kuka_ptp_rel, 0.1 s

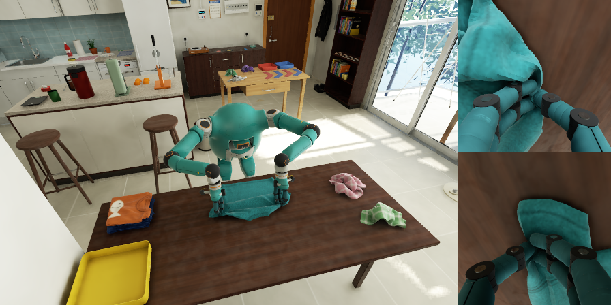R joints 98 66 -50 93 76 -91 -113, 626 -236 28, 24 2 -97, -92 34 -21, 0, tips 0 -8 146, 12 3 146, -12 4 148. L joints 123 53 -84 87 -96 74 76, 647 89 33, 30 -5 -95, 93 23 28, 0, tips 0 6 147, 12 -5 148, -12 -6 147. Torso joints 312. Base. Camera 1426 -306 959, -81 14 -58, 20 98 -5

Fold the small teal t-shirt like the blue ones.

R: PTP_REL {A1 -0.07, A2 0.15, A3 0.06, A4 0.18, A5 0.05, A6 0.03, A7 0.04}
L: PTP_REL {A1 0.07, A2 0.00, A3 0.00, A4 0.15, A5 -0.04, A6 0.06, A7 0.16}
SET_base({forward 9.4, left -0.2, turn_left -0.01})
